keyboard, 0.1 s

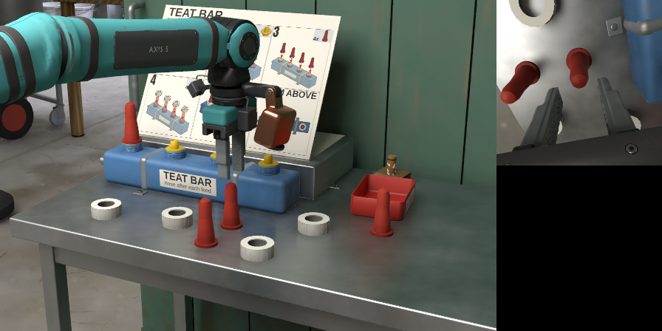R -35 471 1360, 0 100 1, 50 -1 87, 38. Camera 583, 0 32 95, 100 1 0

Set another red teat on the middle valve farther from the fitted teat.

> f6
